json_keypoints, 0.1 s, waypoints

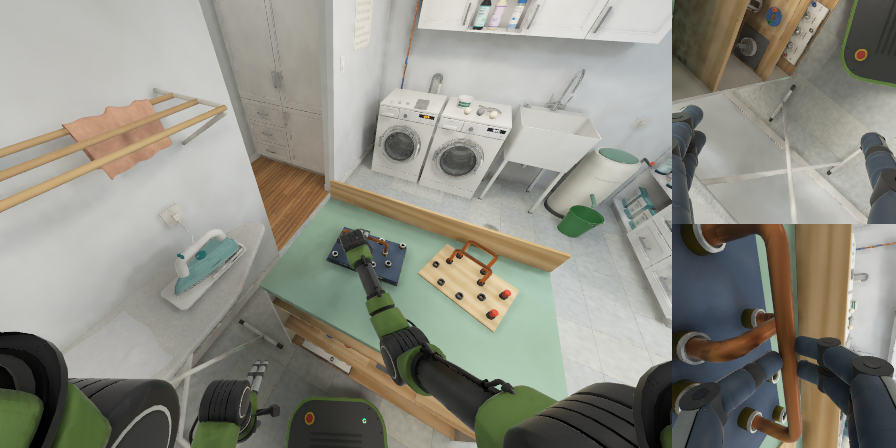R 724 -96 962, 83 -32 -46, 43 -17 89, 9, tips 0 -10 143, 12 16 146, -12 16 146. L 179 225 913, 44 3 -90, -89 -5 -44, 126, tips 0 75 145, 12 -74 147, -12 -74 147. Base. Camera 107 4 1712, 68 2 -73, 4 -100 0
{"right": {"points": [624.4, -57.8, 1017.3, 717.7, -93.5, 949.5, 730.0, -98.4, 974.9], "thumb": [0.0, -9.8, 143.5], "index": [11.5, 16.0, 146.1], "middle": [-11.5, 16.0, 146.1]}, "left": {"points": [126.2, 222.3, 1020.0, 114.0, 221.7, 880.1, 244.7, 229.0, 944.9], "thumb": [0.0, 75.2, 145.4], "index": [11.5, -74.1, 146.5], "middle": [-11.5, -74.1, 146.5]}, "base": [0.0, 0.0, 0.000]}

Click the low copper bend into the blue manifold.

{"right": {"points": [624.1, -58.6, 1005.2, 718.3, -94.9, 939.6, 727.1, -98.4, 957.2], "thumb": [0.0, 6.1, 135.5], "index": [11.5, -2.8, 138.5], "middle": [-11.5, -3.2, 138.2]}, "left": {"points": [127.8, 221.6, 1020.2, 115.6, 221.1, 880.3, 246.4, 228.3, 945.1]}, "base": [0.4, 0.3, 0.000]}
